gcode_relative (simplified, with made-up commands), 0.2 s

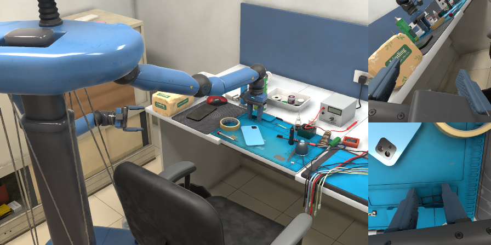R 525 -668 768, -5 2 -100, 45 89 0, 40. L 468 -134 760, 7 -100 2, -64 -6 -77, 94. Base. Camera -1325 -737 1774, 85 19 -49, 19 -98 -4

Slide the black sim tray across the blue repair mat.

T1 G91 G1 X0.3 Y-0.2 Z-1.7 A0.0 B0.0 C0.0 S33.6
